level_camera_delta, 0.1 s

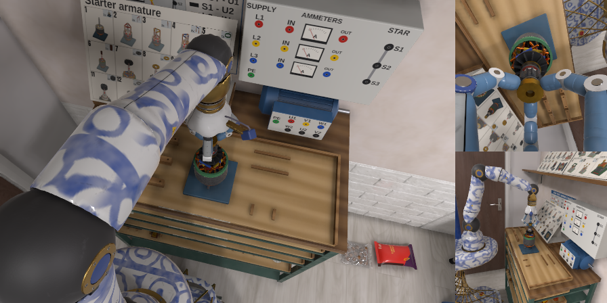R -17 583 345, 0 100 1, -89 0 -46, 28, tips 0 -23 132, 18 11 133, -19 10 133. Base. Camera 797, 4 87 48, 100 -4 0

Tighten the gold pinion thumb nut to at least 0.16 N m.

R500500500500501500484t500503498i495497497m505498497 B500500500
